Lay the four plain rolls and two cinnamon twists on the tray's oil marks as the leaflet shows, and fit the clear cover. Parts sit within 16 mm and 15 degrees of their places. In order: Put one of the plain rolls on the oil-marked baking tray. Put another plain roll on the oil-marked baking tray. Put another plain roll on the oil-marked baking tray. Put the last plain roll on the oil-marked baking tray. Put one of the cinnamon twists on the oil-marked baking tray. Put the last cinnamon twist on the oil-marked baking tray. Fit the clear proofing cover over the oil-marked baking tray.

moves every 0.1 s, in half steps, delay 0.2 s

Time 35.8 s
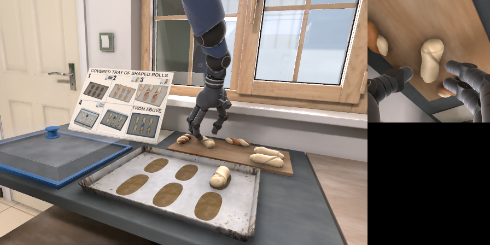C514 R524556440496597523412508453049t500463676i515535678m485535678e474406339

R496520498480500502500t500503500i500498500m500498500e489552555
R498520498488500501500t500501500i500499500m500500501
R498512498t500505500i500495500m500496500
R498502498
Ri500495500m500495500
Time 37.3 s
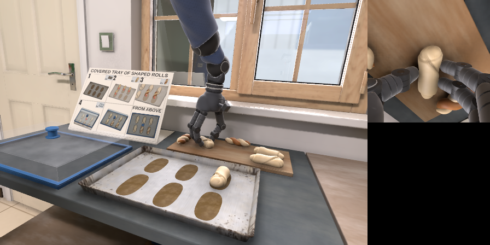C514 R523562440494600507412497453030t500473676i515527678m485526678e471415349

hold
R498466496t500507498i500494498m500495498
R497438492502502500500
R490430481506510497500e494456473
R483446464509518495500e495448465
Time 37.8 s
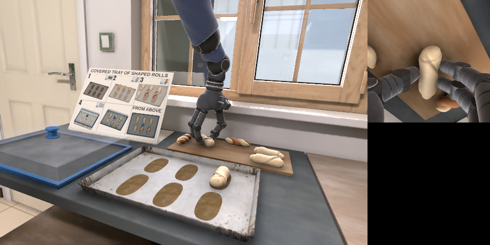C514 R523556440494600507411498454028t500474676i515525678m485524677e471410347

R482454456511524495500e494446461
R482462452511526495500e490446461
R478472438511530495500e492446451
R473480425511534493500e502450438
R468486413513538493500e509458425
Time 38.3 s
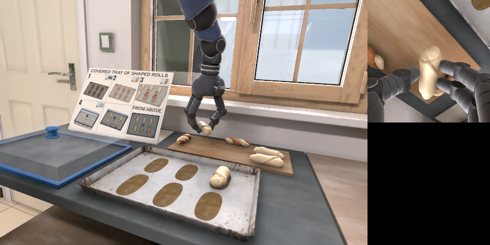C514 R519545428502598517403506475027t500475676i515525677m485524677e467391333

R465492402514542495500e511464419
R463498396514546497500e513470419
R463504396516546497500e515476423
R465514402516542499500e516488433
R470520413514538499500e517500447
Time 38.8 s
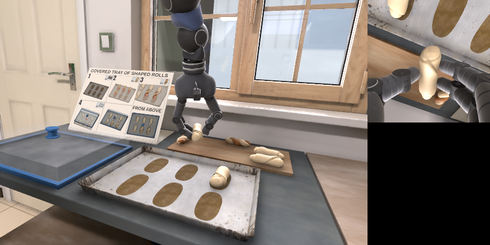C514 R509545400517594529403512520027t500475676i515525677m485524677e469379310

R476528434512530501500e521512466
R484534458510522501500e525524486
R490532475506514501500e524526500
hold
Rt500505499i500494498m500496499
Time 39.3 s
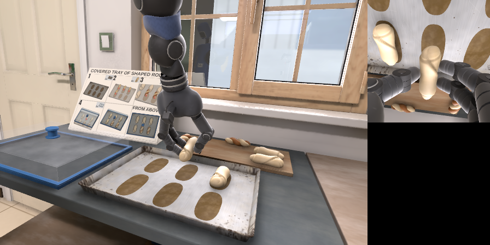C514 R505553388524591533409509541027t500475676i515525677m485524677e473380301

R498494498
hold
R500504496493500505500
R500518496482500516500
R500530498474498526500
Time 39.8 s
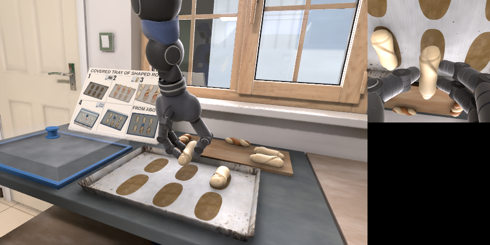C514 R505554387521593530409507541027t500475676i515524677m485523677e473381302

R500532500471498529500
R500528498474498524500
R500524496483500514500
R498518496491500507500t500503499i500497499m500498499
R498510498t500501500i500499500m500499500
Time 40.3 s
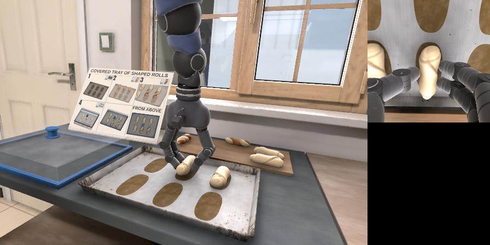C514 R505563387502599511408498540027t500474676i515524677m485523677e477389311

Rt500498500i500502500m500502500
Rt500497500i500503500m500503500
Rt500496500i500504500m500504500
Rt500491500i500508500m500508500
Rt500491500i500508501m500510501
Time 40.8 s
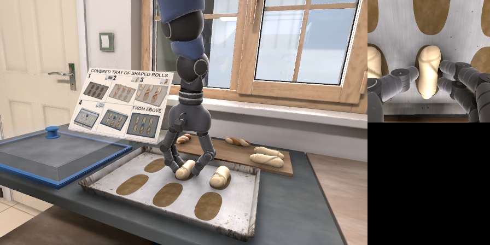C514 R505564387501600509408497540033t500471676i515527677m485526677e477391312

R498484498t500492500i500507501
R498458498t500495500e486480497
R508430501502508498500t500498500e479466490
R523416510503526494500t500500501m500501500
R546422522503546488500t500501500i500499500m500499500
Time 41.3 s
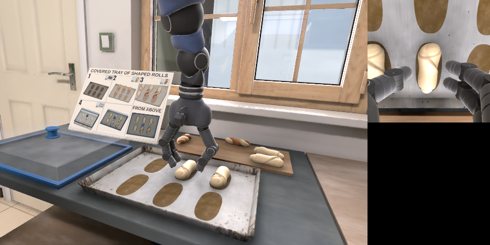C514 R506557387502600510409498542052t500461676i515536678m485536678e474385310

R569446534501562484500t500504499i500496499m500496499
R586468544501572484500t500501500i500499500m500499500
R592486549503576484500t500504499i500497499m500497499e518550550
R592494549507574485500t500501500i500499500m500500501e521558554
R592496547509574485500t500501500i500500501e525568555
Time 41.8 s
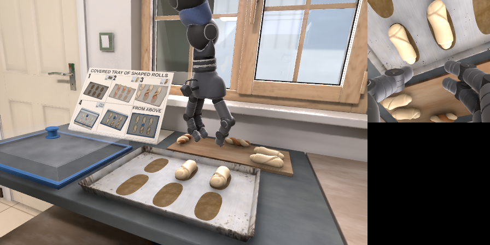C514 R525544397519598506446505584048t500464676i515534678m485534678e474386313

R592496545511574485500i500501501e527574553
R592500545513574485500e527582553
R592502545518570484500e527586553
R592504547520570482500e525592555
R585506542520564482500e519592554
